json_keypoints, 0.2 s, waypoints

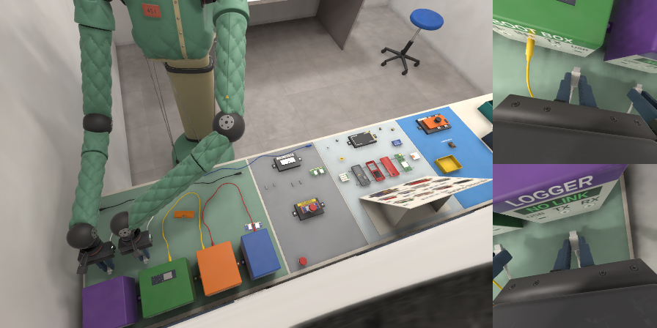R 983 -249 877, 38 11 -92, 27 -96 -1, 16. L 950 -112 889, 38 11 -92, 28 -96 0, 16. Base. Camera 1122 243 1949, -49 6 -87, 4 100 5
{"right": {"points": [937.4, -262.8, 986.8, 978.5, -232.0, 876.8, 988.2, -266.5, 876.6]}, "left": {"points": [904.2, -124.9, 999.3, 954.6, -128.8, 889.0, 944.6, -94.5, 889.0]}, "base": [0.0, 0.0, 0.000]}

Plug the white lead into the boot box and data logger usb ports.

{"right": {"points": [944.3, -260.8, 985.4, 987.7, -237.6, 875.5, 993.2, -257.0, 875.4]}, "left": {"points": [916.4, -119.6, 990.0, 964.7, -116.4, 879.7, 959.1, -96.9, 879.7]}, "base": [0.0, -0.1, 0.000]}
